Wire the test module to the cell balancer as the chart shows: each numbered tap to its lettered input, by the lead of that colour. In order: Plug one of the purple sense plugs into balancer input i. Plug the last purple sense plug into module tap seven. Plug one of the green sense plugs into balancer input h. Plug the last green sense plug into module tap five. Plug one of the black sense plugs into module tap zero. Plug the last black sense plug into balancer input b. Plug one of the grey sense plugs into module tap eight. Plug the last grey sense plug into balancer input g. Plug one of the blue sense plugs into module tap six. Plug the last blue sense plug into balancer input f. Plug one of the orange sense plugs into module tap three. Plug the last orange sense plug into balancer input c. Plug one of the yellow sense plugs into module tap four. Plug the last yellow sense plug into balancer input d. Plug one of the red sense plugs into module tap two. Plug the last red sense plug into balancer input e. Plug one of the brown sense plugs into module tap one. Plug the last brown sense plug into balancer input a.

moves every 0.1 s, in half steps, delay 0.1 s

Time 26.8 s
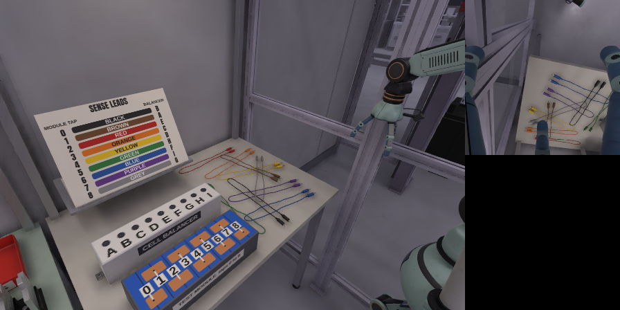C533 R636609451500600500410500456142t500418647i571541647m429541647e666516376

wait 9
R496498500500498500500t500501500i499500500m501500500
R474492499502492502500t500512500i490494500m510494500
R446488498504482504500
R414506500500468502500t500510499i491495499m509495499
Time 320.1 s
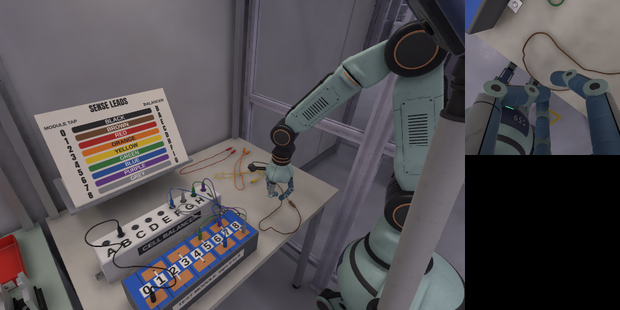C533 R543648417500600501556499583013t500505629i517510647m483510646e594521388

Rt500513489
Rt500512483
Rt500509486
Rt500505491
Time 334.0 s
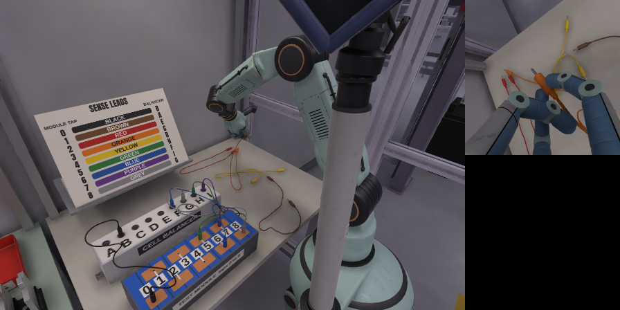C533 R518625488545578543483555418020t500528601i512506645m488506645e544532413

R463464390464476496500
R461468388462474498500
R457472386458472498500
R453478388458468498500
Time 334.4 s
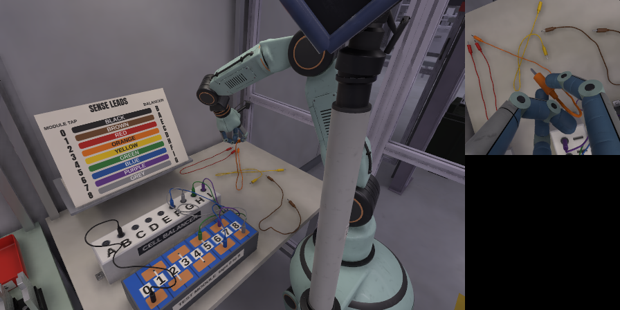C533 R510618463540587529501531405021t500528601i512506645m488506645e548526402

R451482388456466498500
R449486388456466498500
R447490388456464498500
R445496388454462498500
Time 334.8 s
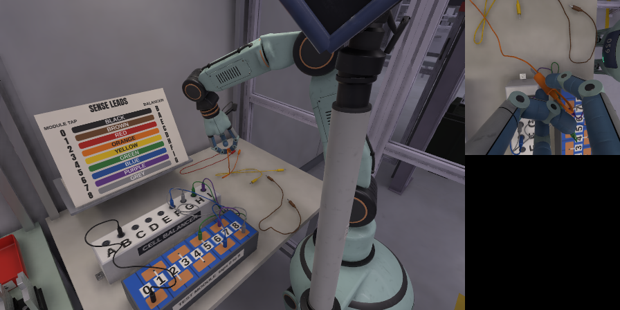C533 R499615439536593511527501404021t500528601i512506645m488506645e549524397

R443502390454462498500
R441508390454462498500
R441514392456462498500
R441522392456462496500
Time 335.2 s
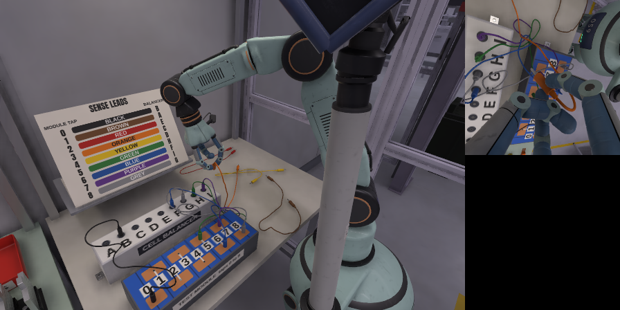C533 R487615414538592491552471420020t500528601i512506645m488506645e542527395

R441528394458464496500
R439538395460466496500
R442548398464468494500
R446560402470472493500
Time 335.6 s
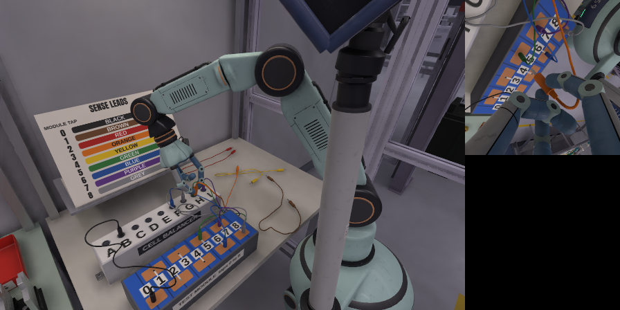C533 R474622392545586476569449448021t500528601i512506645m488506645e528535393

R452574408476476491500
R461590422485480489500
R471602437493486488500
R482592461496492490500
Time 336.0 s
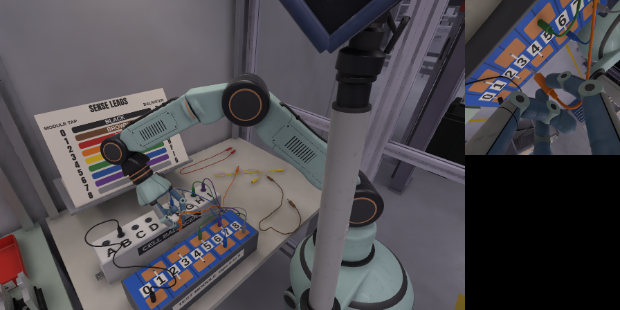C533 R465638373557578474571437469020t500528601i512506645m488506645e510550387

R491572482498498492500
R498542494500500496500
R500514498
R500502500500500500500
